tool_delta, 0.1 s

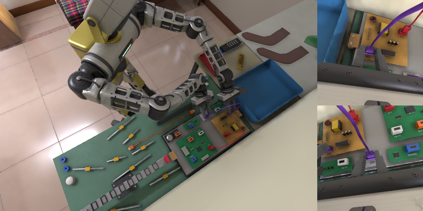R 294 795 267, 38 68 -63, -86 0 -52, 24. L 437 794 291, 38 68 -63, -86 0 -52, 24. Base. Camera 1631, 3 93 36, 100 -3 0

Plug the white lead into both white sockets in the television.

R498501491 L497500490
